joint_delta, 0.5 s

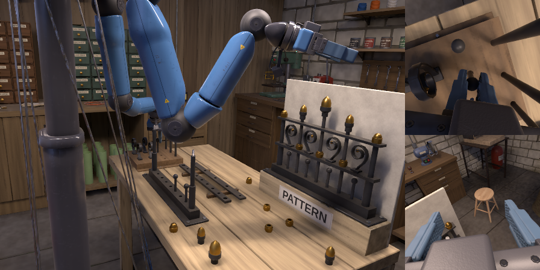R joints 34 9 141 0 -77 0, 491 -495 578, 79 -54 -29, -57 -82 0, 94. L joints 45 3 83 -5 -68 17, 381 540 105, 16 28 -95, 87 -49 0, 18. Torso joints 831. Base. Camera -166 -1034 573, 45 86 -25, 89 -45 3

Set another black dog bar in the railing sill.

R501500500501500499500 L457443679497372504482 B500500500
